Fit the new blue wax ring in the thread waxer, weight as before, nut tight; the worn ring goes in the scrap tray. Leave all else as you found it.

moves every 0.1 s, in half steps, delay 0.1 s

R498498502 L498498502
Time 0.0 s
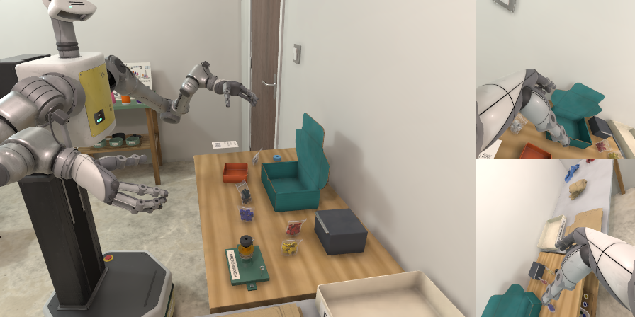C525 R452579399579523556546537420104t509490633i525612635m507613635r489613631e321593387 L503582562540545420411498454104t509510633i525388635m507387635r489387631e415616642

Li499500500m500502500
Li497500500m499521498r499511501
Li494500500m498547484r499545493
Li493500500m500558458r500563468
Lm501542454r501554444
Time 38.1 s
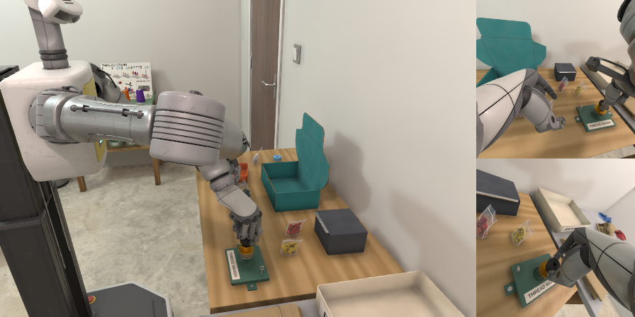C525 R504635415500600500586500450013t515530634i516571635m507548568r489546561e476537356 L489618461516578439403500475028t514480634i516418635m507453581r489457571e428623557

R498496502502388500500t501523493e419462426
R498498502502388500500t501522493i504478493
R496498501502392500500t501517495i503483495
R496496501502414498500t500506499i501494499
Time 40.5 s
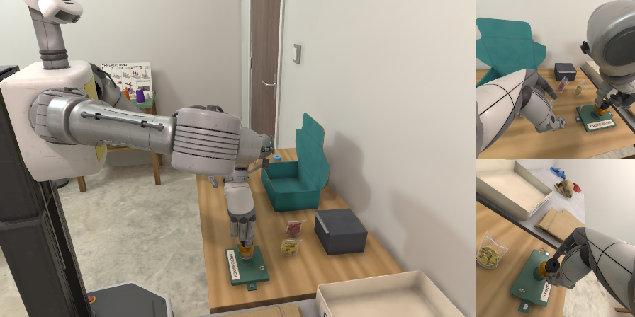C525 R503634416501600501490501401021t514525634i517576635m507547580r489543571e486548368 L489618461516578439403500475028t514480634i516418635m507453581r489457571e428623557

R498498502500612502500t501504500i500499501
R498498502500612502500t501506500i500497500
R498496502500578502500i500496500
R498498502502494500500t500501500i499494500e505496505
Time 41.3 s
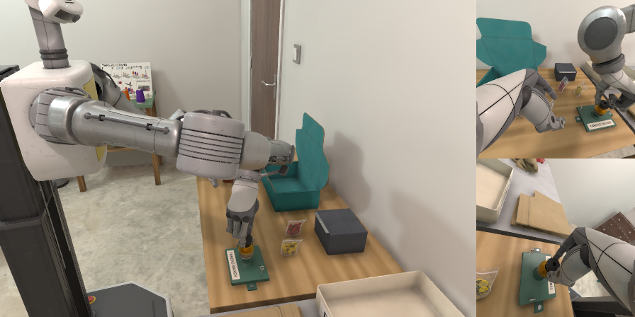C525 R503635416500600501485500401013t515530634i516573635m507547579r489543570e486548369 L489618461516578439403500475028t514480634i516418635m507453581r489457571e428623557

R500496500500388498500t502527490i504474490r500500497
R500496500500388498500t502528490i504473490m500500497r500500497
R502496502500388498500t503528490m500500497r500500497e466458458
R500496502500388498500t503528490m500500497r500500497
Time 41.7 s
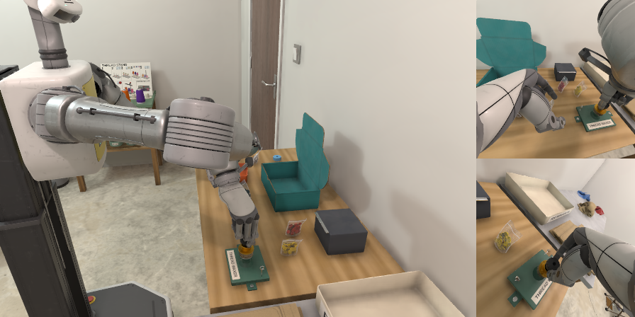C525 R503635415500600501564501423012t515531634i516572635m507547575r489543566e481540362 L489618461516578439403500475028t514480634i516418635m507453581r489457571e428623557

R500496502500390500500t503528490m500500497r500501497
R499496504500388500500t502527490m500500497r500501497
R499496504500388498500t502527491m500500497r500501497
R497496504502388498500t502527491i505474491m500500497r500501498
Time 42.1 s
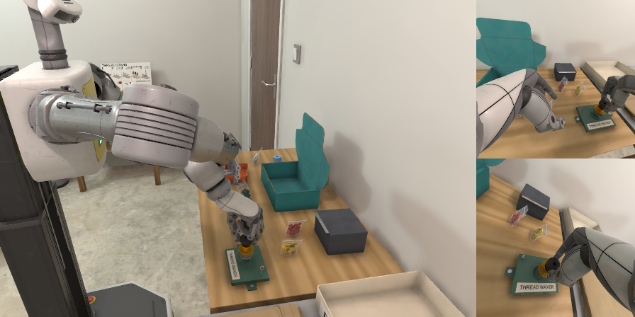C525 R503635415499600499600501495012t515531634i516572635m507547571r489544562e466533347 L489618460516578439403500475028t514480634i516418635m507453581r489457571e428623557

R497496506502398500500t501517495i503484495m500500499e436472457
R497496506502422500500t500503499i500497499m500500501r500500501
R495496505504444501500t500499500i499500500m500500502
R495496505504452501500i500501500
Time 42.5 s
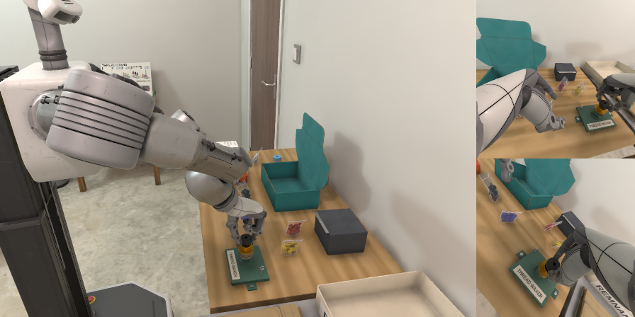C525 R503634415499600499585501553015t515529634i516574635m507547571r489545562e456528341 L489618461516578439403500475028t514480634i516418635m507453581r489457571e428624557

R493498505502454500500t500500499e508474513
R498498502502472500500t500499500i500501500
R500498500502508500500t500497500i500503500
R498500500500536500500i500502500
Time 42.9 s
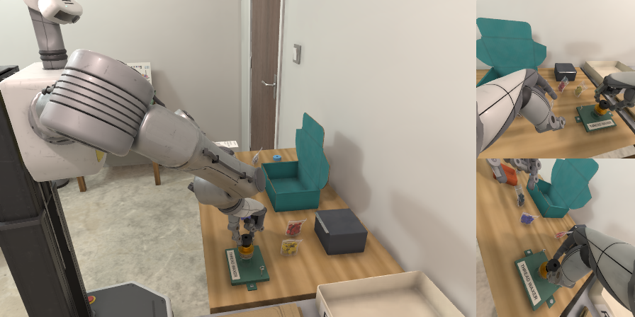C525 R503634416499600500575500567017t515527634i516575635m507547571r489545562e456526342 L489618461516578439403500475028t514480634i516418635m507453581r489457571e428623557

R498500500498548500500m500500501r500499501
R500496502498548498500t500498500i500499500m500500504r500499504
R499496504498564498500m500500506r500499506
R500498502500592500500i500500501m499500506r500499506
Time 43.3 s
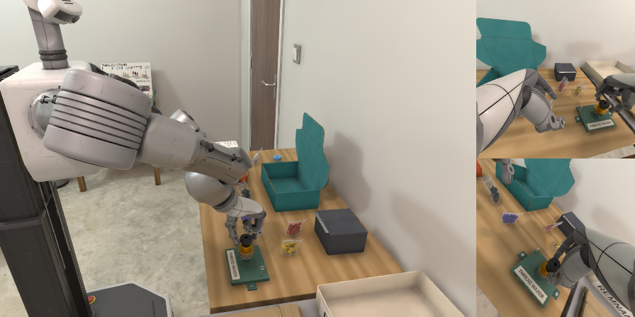C525 R503634416499600500594501533020t514525634i516576635m507547575r489544566e458530341 L489618461516578439403500475028t514480634i516418635m507453581r489457571e428623557

R500498502500608500500i500501500m499500502r500500505e576530555
R500498502498612498500m500500502
R497496504496614499500m500500502
R495498503496614501500e582538584
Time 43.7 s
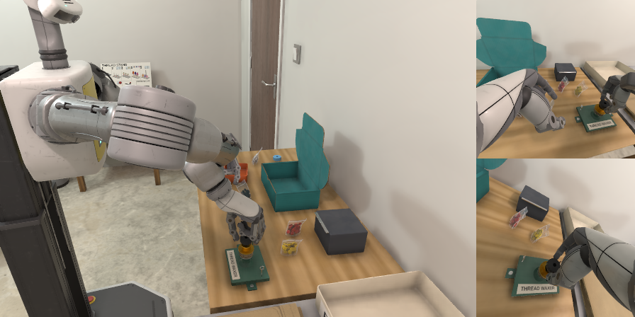C525 R504634416500600502589501454021t514525634i516577635m507547579r489544571e474537353 L489618461516578439403500475028t514480634i516418635m507453581r489457571e428623557

R496498501496614501500
R498498502496614499500m500500501
R496498501496614501500
R498498502498614502500
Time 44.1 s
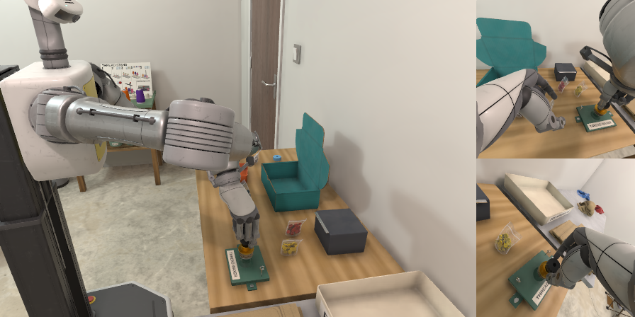C525 R503634415501600501525501403021t514525634i516577635m507547580r489544571e484545366 L489618461516578439403500475028t514480634i516418635m507453581r489457571e428623557

R498498502500612502500e519524531
R496498501500612502500
R498496502500614502500t501504500i500497500
R498498502500612502500t501505500i500496500
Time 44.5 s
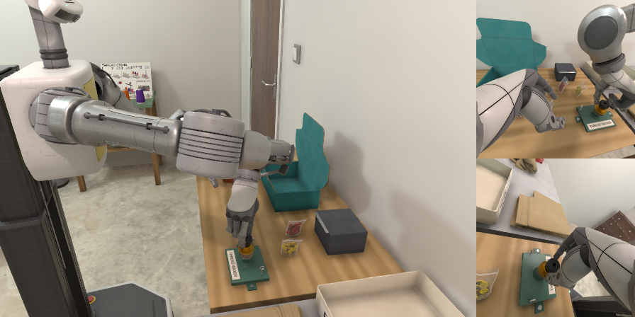C525 R503634416500600500445500417020t514525634i516577635m507547580r489544571e486551369 L489618461516578439403500475028t514480634i517418635m507453581r489457571e428623557

R498498502500584500500i500496500
R498498502500540500500t501504500i500495500
Rt500501500i500499500
Rt501511497i501489497m500500498r500500499
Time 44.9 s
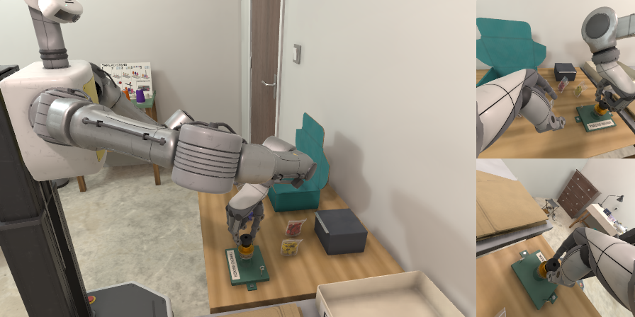C525 R504634416500600500418500443015t515529634i516574636m507547580r489544571e485553366 L489618461516578439403500475028t514480634i516418635m507453581r489457571e428623557

Rt502521493i503479493m500500496r500500497
R498498500500470500500t503528490i504473490
R496498499500426500500t502527491m500500497r500500497
R496498501500396500500t502527491i504474491m500500497r500500497e513474522
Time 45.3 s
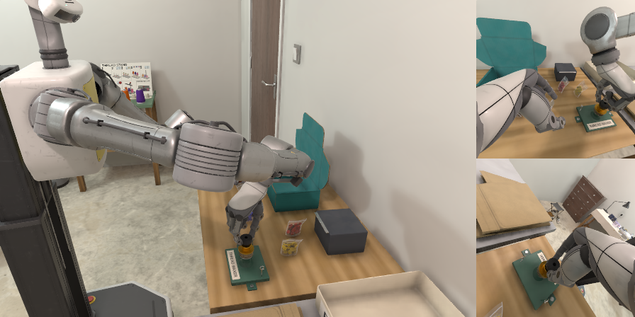C525 R503634416500600501435500424012t515530634i516571635m507547576r489544568e486552368 L489618461516578439403500475028t514480634i516418635m507453581r489457571e428623557

R498496502500388498500t502527490m500500497r500500497
R498496502500388498500t502527491m500500497r500500497
R498498502498388500500t502527491m500500497r500501497
R498498500498388500500t502526491m500500497r500501497
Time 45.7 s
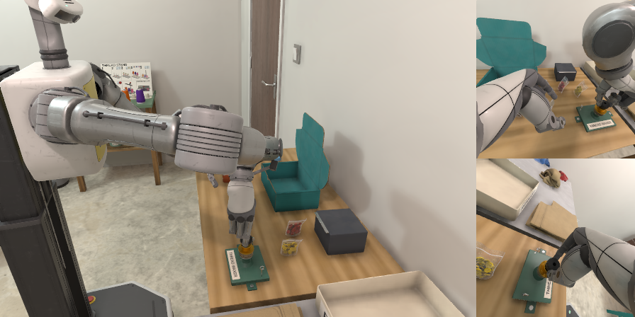C525 R503634416500600501513501401012t515531634i516572635m507547572r489544564e485545368 L489618461516578439403500475028t514480634i516418635m507453581r489457571e428623557

R498498502500388498500t502527491m500500497r500501497e473464465
R498498502500388498500t502527491m500501497r500501498
R498496502500388500500t502527491r500501498
R498498502500388500500t502526491r500501499
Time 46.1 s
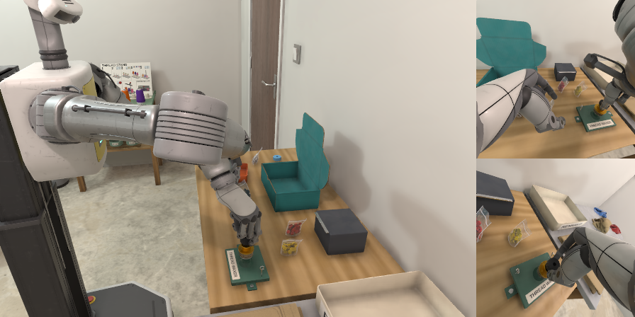C525 R503634416499600500582501443012t515531634i516572635m507548569r489545561e477538357 L489618461516578439403500475028t514480634i516418635m507453581r489457571e428623557

R498498502500390498500t502526491m500501499r500501499e425464427
R498498502502388498500t502526491
R498498502502388500500t502526491
R498498502502404500500t502525491
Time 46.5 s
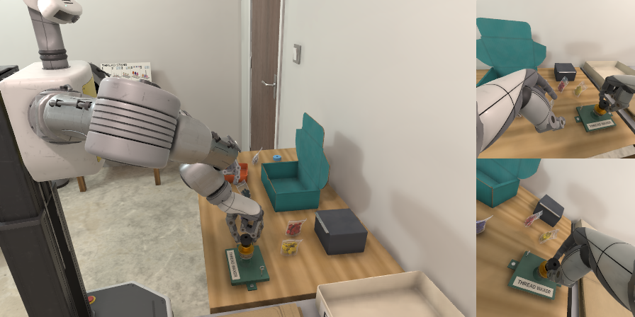C525 R503634415500600499597501522013t515531634i516572635m507549568r489546560e460531343 L489618461516578439403500475028t514480634i517418635m507453581r489457571e428623557

R498498502502432500500t501525491
R497498504502450500500t501525491e488482496
R495500503502454500500t501526491
R493498503502454502500t501526491
